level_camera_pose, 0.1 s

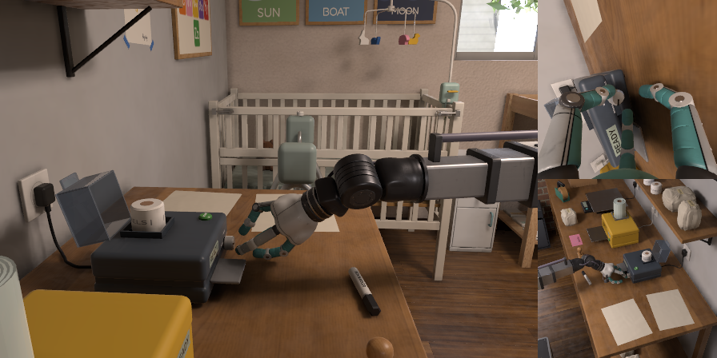R -40 365 762, -75 59 28, 25 66 -70, 40, tips 0 -28 147, 24 14 146, -24 14 146. Camera 408, 0 30 96, 100 1 0
R490591441425559528525566430040t500500500i500500500m500500500

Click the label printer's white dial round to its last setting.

R489591441425559530526568432040t500500499
